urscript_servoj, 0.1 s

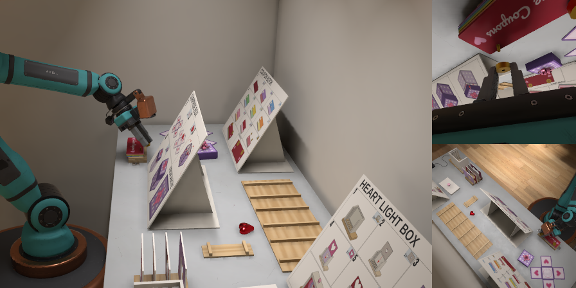R joints -7 -35 142 -38 51 66, 402 -64 70, 49 -42 -76, 64 77 0, 23. Base. Camera -42 -1736 727, 36 86 -36, 93 -37 3
servoj([-0.1246, -0.6162, 2.4729, -0.6618, 0.8820, 1.1454])
rq_move(202)
set_base([0.000, 0.000, 0.0000])

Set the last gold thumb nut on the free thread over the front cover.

servoj([-0.1453, -0.6261, 2.4779, -0.6645, 0.8985, 1.1605])
rq_move(226)
